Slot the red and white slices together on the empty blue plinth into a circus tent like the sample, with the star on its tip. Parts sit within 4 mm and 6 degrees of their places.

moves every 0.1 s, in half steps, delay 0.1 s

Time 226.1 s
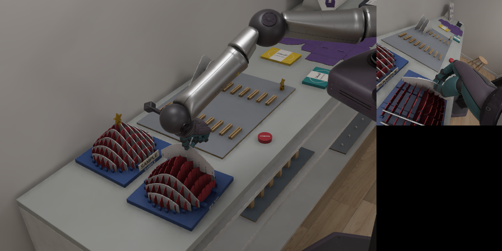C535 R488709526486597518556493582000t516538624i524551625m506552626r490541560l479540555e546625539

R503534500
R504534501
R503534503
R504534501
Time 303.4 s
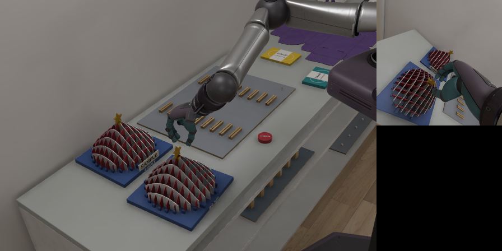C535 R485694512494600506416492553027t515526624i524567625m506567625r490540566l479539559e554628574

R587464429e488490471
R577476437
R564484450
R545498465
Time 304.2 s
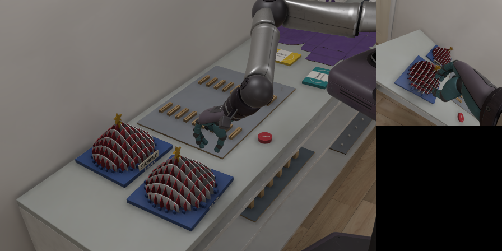C535 R503689497494600506416492553027t515526624i524567625m506567625r490540566l479539559e551625567

hold
hold
hold
hold
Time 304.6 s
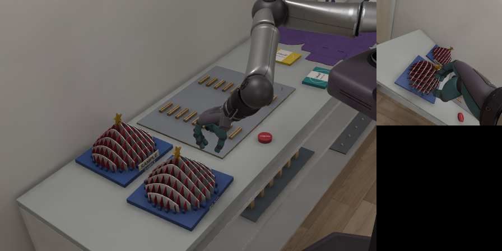C535 R504689497495600506416492553027t515526624i524567625m506567625r490540566l479539559e551625566

hold
hold
hold
hold
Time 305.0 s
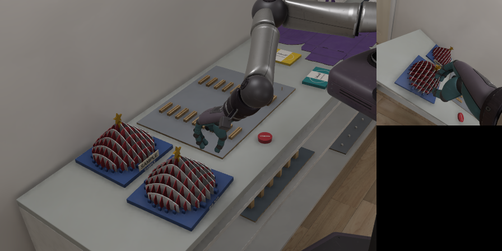C535 R504689497495600506416492553027t515526624i524567625m506567625r490540566l479539559e551625566

done
